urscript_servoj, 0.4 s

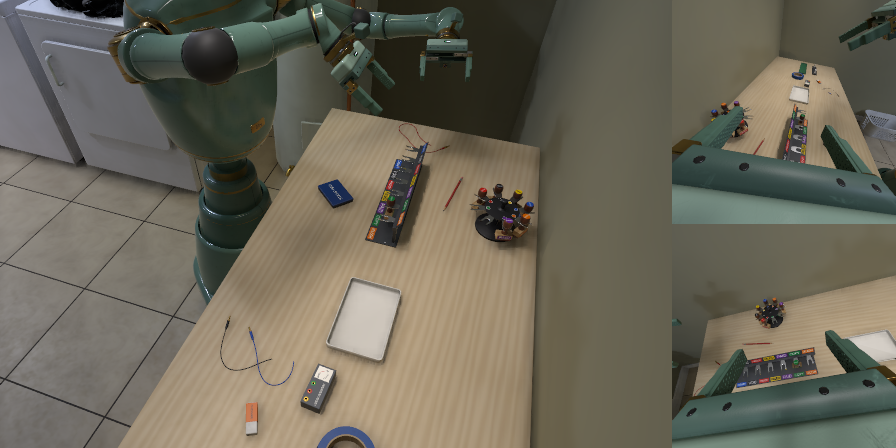R joints 115 18 -100 112 81 -88 -64, 519 9 393, 75 17 -64, 22 -97 0, 110. L joints 44 50 -19 73 -86 89 -101, 562 317 317, 36 -89 -29, -93 -35 -9, 110. Torso joints 387. Base. Camera 905 -855 933, -35 61 -71, 86 51 2
servoj([2.0101, 0.3201, -1.7443, 1.9603, 1.4155, -1.5412, -1.1129]) # right
rq_move(0) # right
servoj([0.7749, 0.8720, -0.3367, 1.2826, -1.5075, 1.5570, -1.7596]) # left
rq_move(0) # left
set_torso([0.387])
set_base([0.000, 0.000, 0.0000])

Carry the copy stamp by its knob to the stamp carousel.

servoj([2.0170, 0.3215, -1.7422, 1.9645, 1.4197, -1.5448, -1.1092]) # right
servoj([0.7835, 0.8816, -0.3293, 1.3041, -1.5076, 1.5576, -1.7351]) # left
set_torso([0.378])
